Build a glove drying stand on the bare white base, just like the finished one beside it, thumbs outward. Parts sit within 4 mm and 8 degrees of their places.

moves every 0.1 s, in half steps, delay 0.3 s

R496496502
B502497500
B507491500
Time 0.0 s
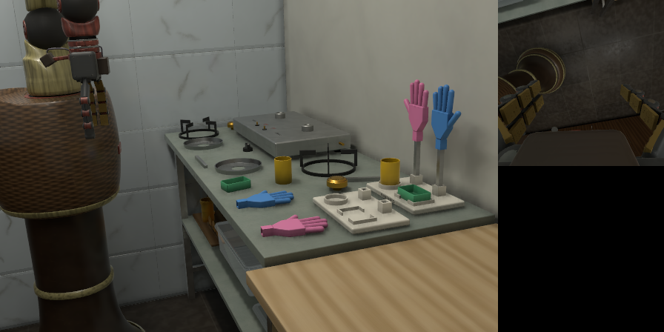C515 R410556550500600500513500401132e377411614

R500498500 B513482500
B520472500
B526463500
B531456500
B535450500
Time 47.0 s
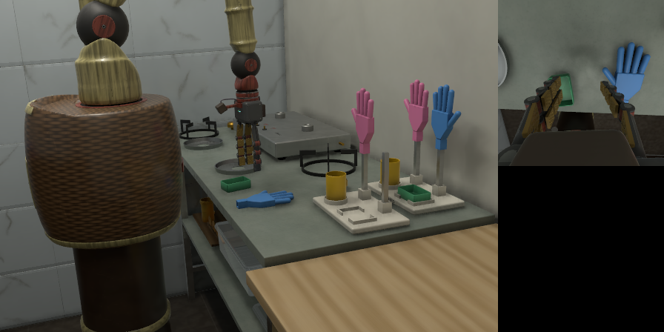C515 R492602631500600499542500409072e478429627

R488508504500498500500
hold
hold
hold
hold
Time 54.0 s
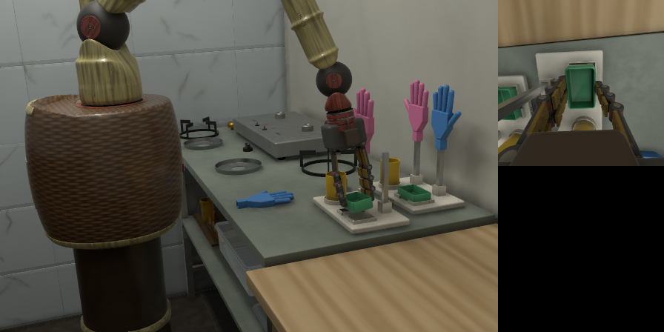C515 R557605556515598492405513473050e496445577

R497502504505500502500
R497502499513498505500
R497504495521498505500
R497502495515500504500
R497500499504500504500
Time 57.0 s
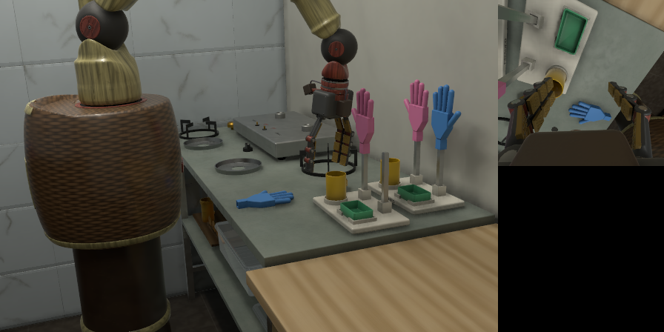C515 R538586575481598506435492424098e491432585

R412542588500420563500
R424550576503434570500
R436552560507450572500
R449552541513470567500
R459546525515486557500
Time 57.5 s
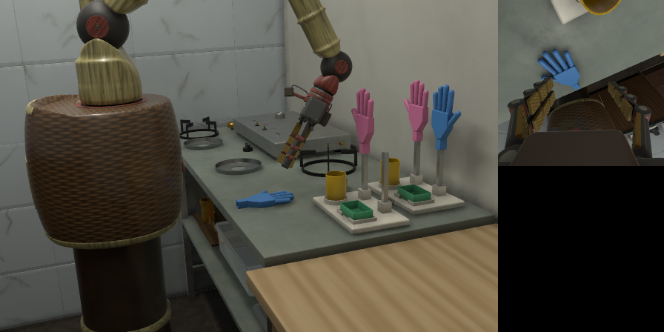C515 R516594598441578478510480403098e504450610

R470532512511496541500
R480520505508498525500
R490508503505500511500
hold
hold
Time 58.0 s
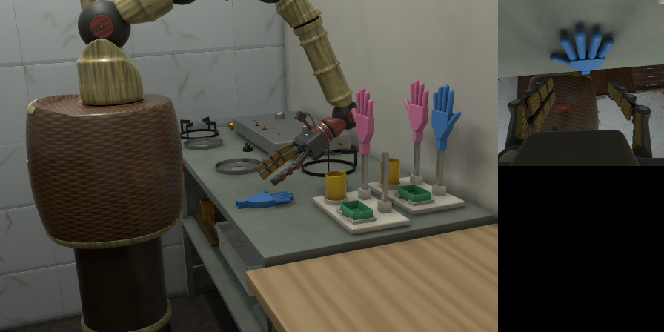C515 R508604605416548473530499405098e514479617

hold
R499498498
hold
R498498496
R499498494
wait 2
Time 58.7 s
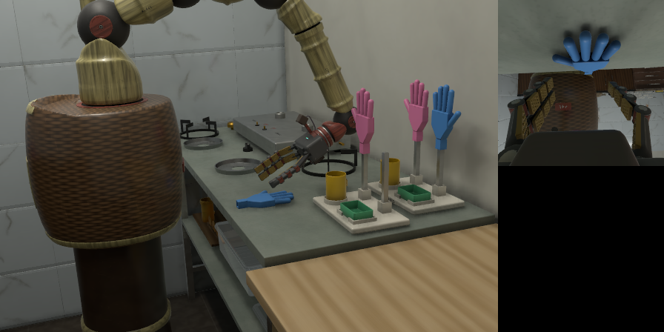C515 R508605606416547474530500404098e514480617

Re513508505
Re513508505
hold
hold
R496498497500500500514
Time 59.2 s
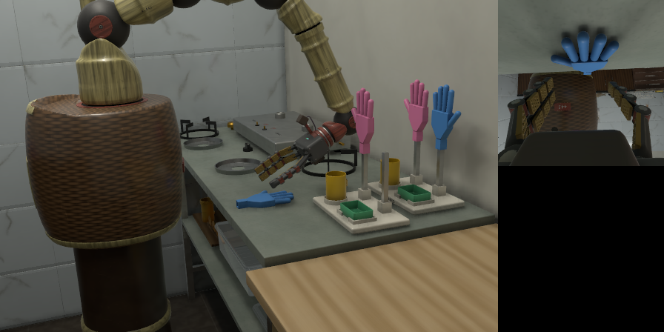C515 R508605605416547474530500404098e515480617

hold
hold
R497498499
R497506499
R495518498
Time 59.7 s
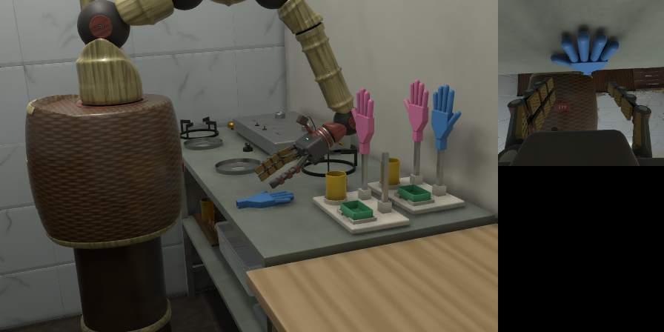C515 R508605605416547474530500404099e515480617

R495534498
R495544498
R497538499
R497524499500500500500
R499510498
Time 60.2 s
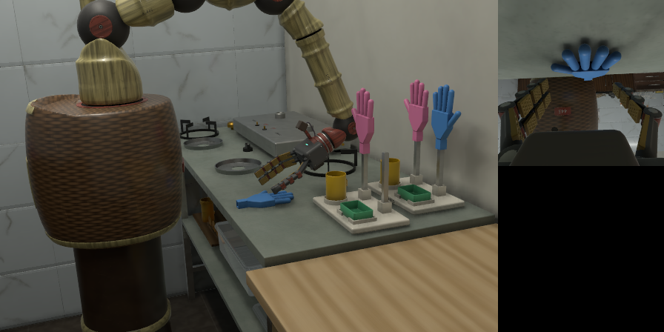C515 R507612605416547474530500404112e516487617

hold
hold
hold
R496496497500500500477
hold
hold
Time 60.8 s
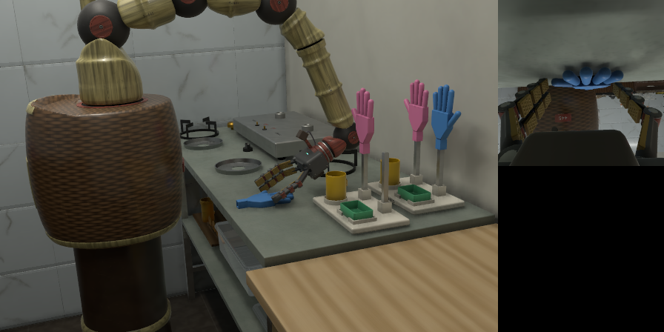C515 R507616605415547474530500404112e516490617

R499498498
hold
hold
hold
R497494499
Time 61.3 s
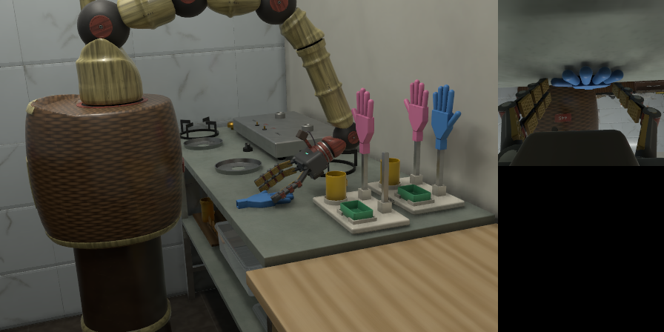C515 R507616605415546474530500404105e516490617

R497480499
R499456498494502496500
R506416495473512486500
R511382490453522476500
R520364486443530470500
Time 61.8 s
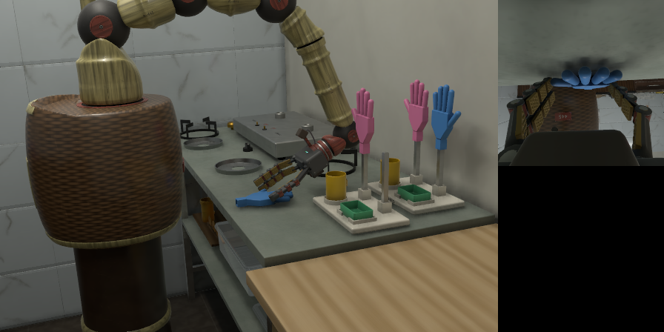C515 R507612605416547473529498404099e516486617

R525360479442534468500
R534360470447538468500
R539362465450540467500
R541366457453542468500
R543372452455546468500
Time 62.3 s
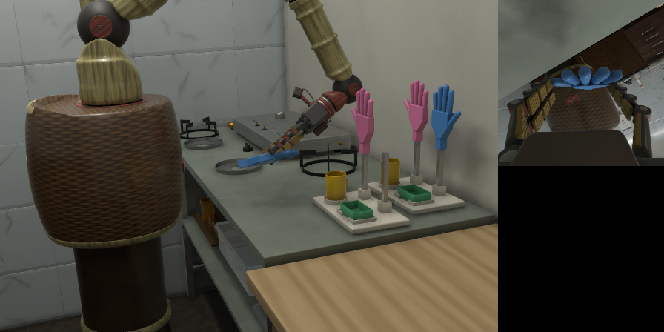C515 R512580601422555471498452413098e507455614

R550384439454554469500
R561396425452562470500
R570416412449568474500
R579434403449572474500
R588456403446574473500
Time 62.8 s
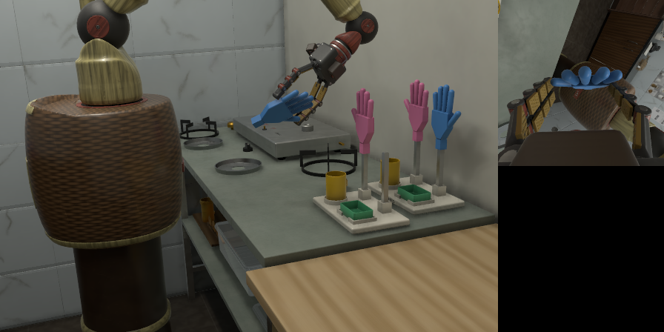C515 R525550588428567479448429452098e496433602

R599474407444574472500
R607500418443572470500
R615522430442572468500
R620538445440574465500
R620544459441578462500
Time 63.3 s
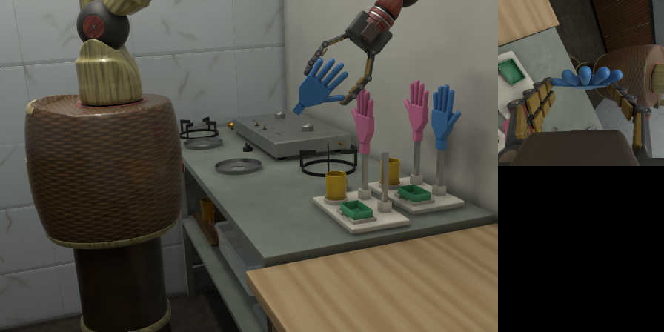C515 R549540564436576491425441530098e500439587

R605544486445578465500
R583540510454572469500
R553530525467552478500
R528518529480532487500
R510508520490516494500
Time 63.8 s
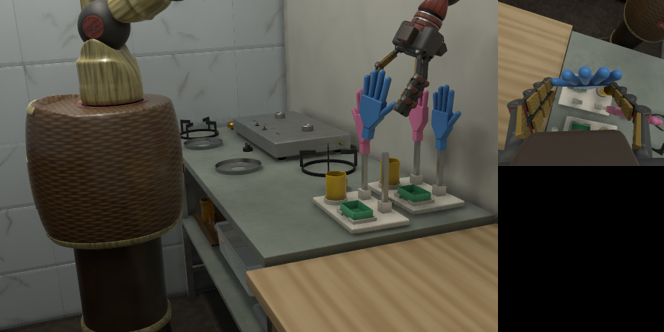C515 R578550555452587488459489590098e510459583

R500502509
hold
hold
hold
R496496504
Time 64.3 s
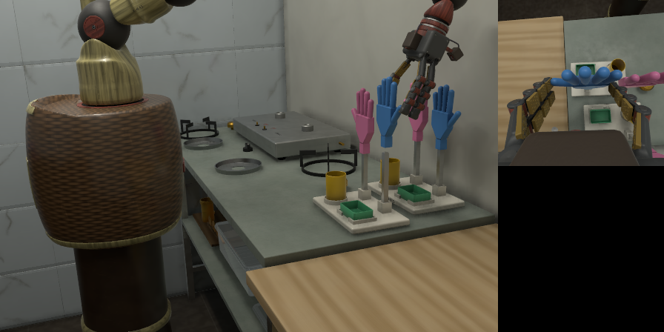C515 R582553558455588487473500596098e512463585

R495496507
R493496508
hold
hold
hold
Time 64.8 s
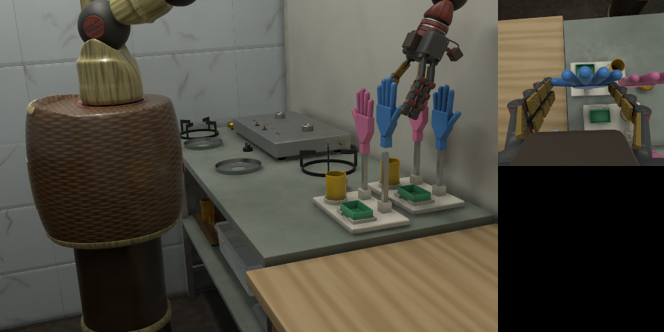C515 R582553559455588487473500596098e512462585

hold
R497500504
R497504504498500501500
R498506505
R497506504497500499500
R495506503
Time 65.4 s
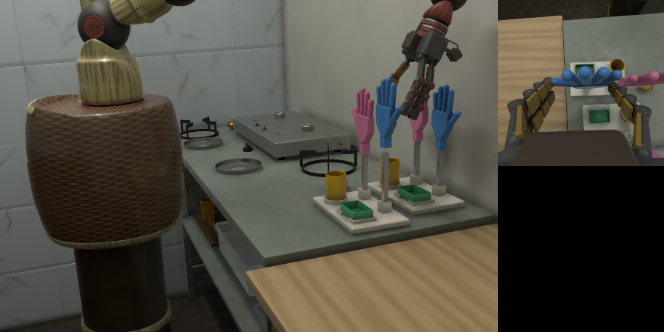C515 R582554559455588487473500596098e512463585

R492506502
R492506502
R494506501
R494508501
R495508503
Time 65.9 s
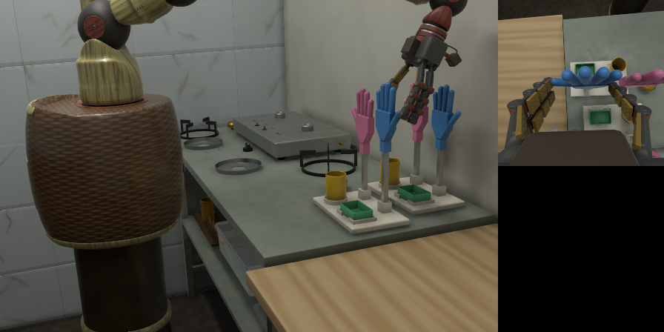C515 R582556559455588486473502596098e512463586

R496508502
R497506504
R496508502
R495508503
R495508503
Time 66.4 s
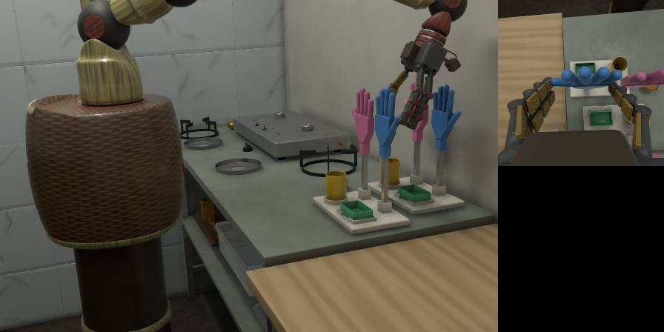C515 R581559559455588486473502596098e513465585

R496506502
R496508502
R496506502
R496502502
R496500502
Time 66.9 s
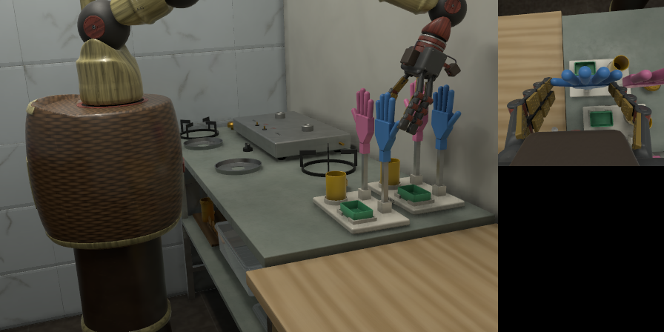C515 R581562559455588486473502596098e513466585

hold
hold
R496496502
hold
hold
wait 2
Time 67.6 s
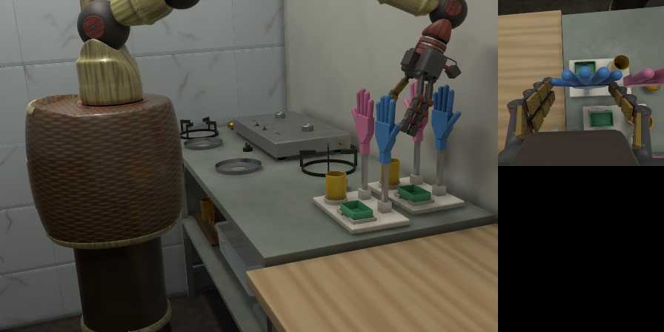C515 R582563559455588486473501596098e513467585

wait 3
R495498503500500500522
R495500503
hold
hold
R496496502497502499500
R496492502
R499482503
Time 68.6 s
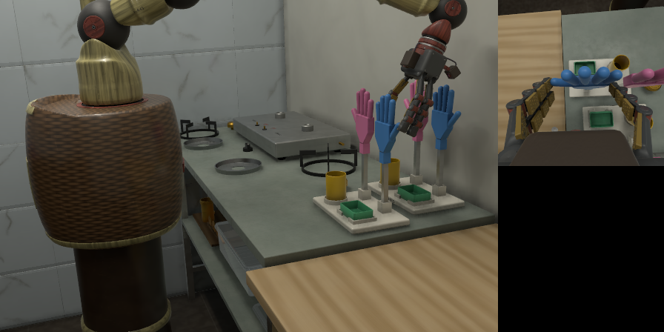C515 R581564559455588486473501596105e513467585

R502468504
R505450506502498499500
R508438507
R510426506500500500500
R508420507
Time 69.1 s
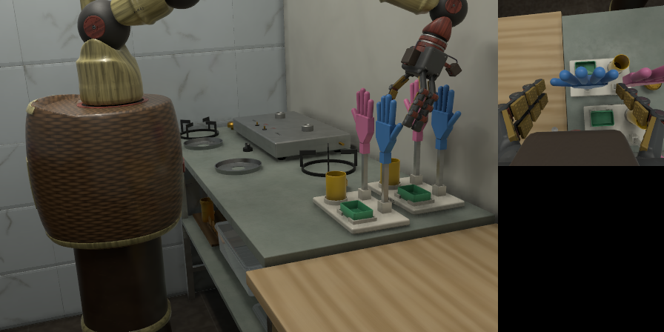C515 R582560560455588486474502596120e513466586

R508412507
R508412507
R504428504
R500454504
R495478503
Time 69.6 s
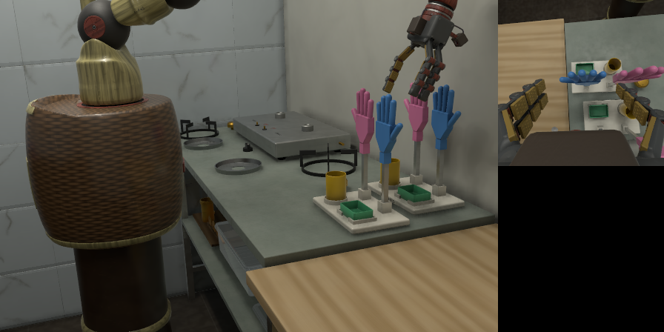C515 R586540561455588486473502596120e513463587

hold
hold
hold
hold
hold
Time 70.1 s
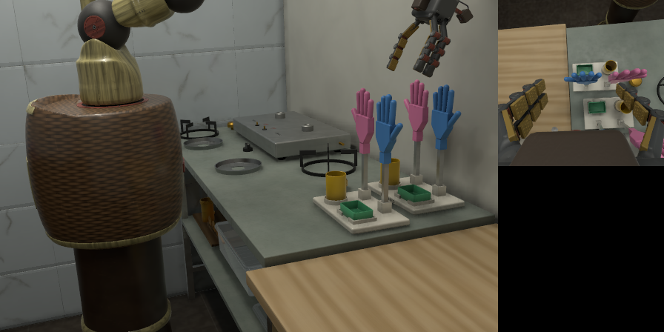C515 R587532561455588486473502596120e514465587

R490498503
R487498502
hold
hold
hold
R495496503
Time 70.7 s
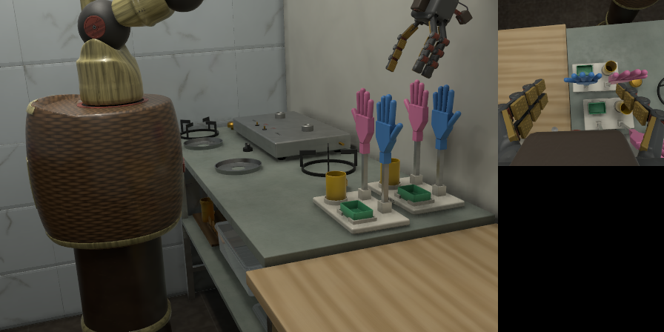C515 R587533561455588486473502596120e513463587

hold
hold
hold
hold
hold
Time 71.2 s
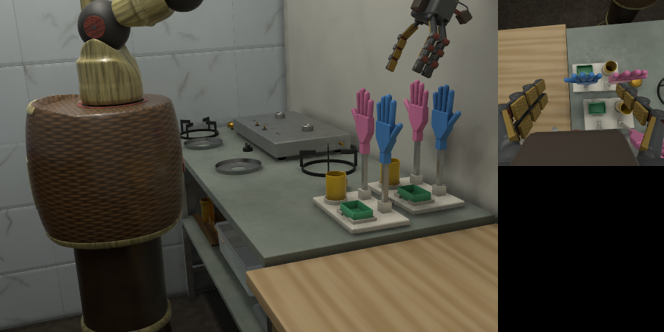C515 R587532561455588486473502596120e513464587

hold
hold
hold
hold
hold
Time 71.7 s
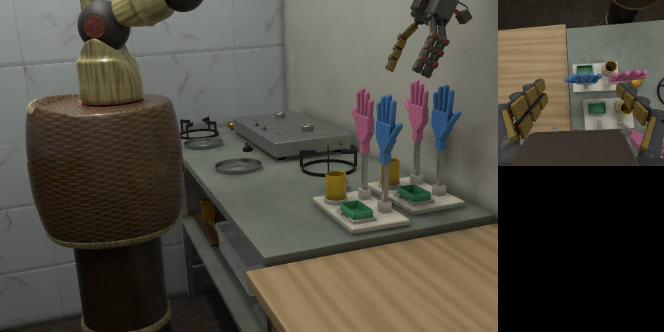C515 R587532561455588486473502596120e513464587

hold
hold
hold
hold
hold
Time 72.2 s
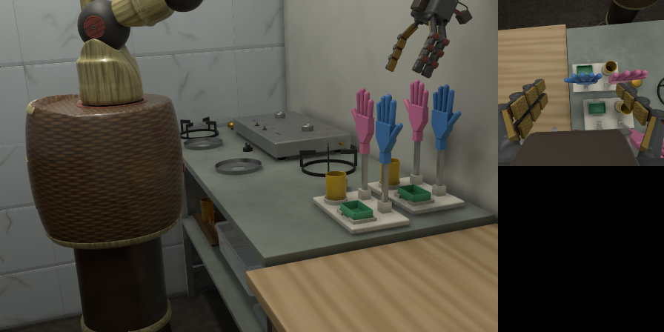C515 R587532561455588486473502596120e513464587

done
